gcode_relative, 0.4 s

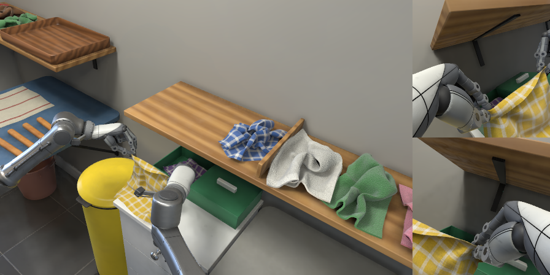R 685 -39 900, 38 46 -80, 84 19 51, 0, tips 18 45 134, 26 55 136, 4 49 135, -12 47 60. L 662 173 902, 32 -48 -82, -84 26 -48, 0, tips 18 -44 133, 26 -56 135, 7 -55 134, -11 -46 61. Base. Camera 162 -572 1637, 62 51 -60, 67 -74 7

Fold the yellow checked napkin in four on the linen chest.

T1 G91 G1 X19.9 Y2.0 Z-18.9 A0.0 B-1.4 C-1.1 S0.3
T2 G91 G1 X19.5 Y2.0 Z-19.2 A0.1 B-1.4 C2.0 S0.0
